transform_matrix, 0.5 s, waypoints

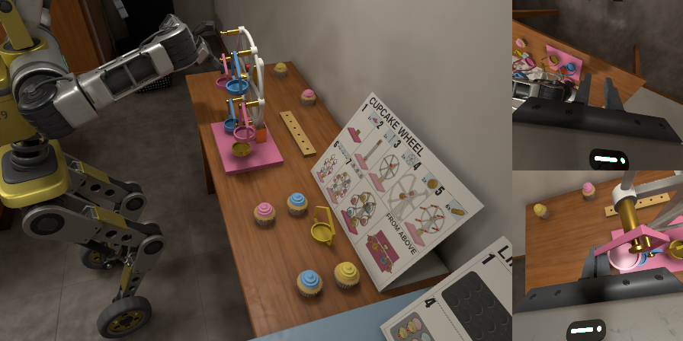R 560 25 204, 67 -17 -73, -25 -97 0, 2. L 318 202 372, 18 -29 -94, 18 95 -26, 24. Base. Camera 117 -960 768, 36 62 -70, 86 -50 0
right matrix: 0.704 -0.249 0.665 0.560 -0.180 -0.969 -0.171 0.025 0.687 0.001 -0.727 0.204; gripper: 0.002
left matrix: -0.967 0.180 0.182 0.318 0.122 0.948 -0.292 0.202 -0.225 -0.260 -0.939 0.372; gripper: 0.024
base: 0.000 0.000 0.000

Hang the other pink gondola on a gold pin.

right matrix: 0.703 -0.248 0.667 0.560 -0.180 -0.969 -0.170 0.025 0.688 0.000 -0.726 0.193; gripper: 0.000
left matrix: -0.967 0.181 0.182 0.318 0.122 0.948 -0.292 0.202 -0.225 -0.260 -0.939 0.372
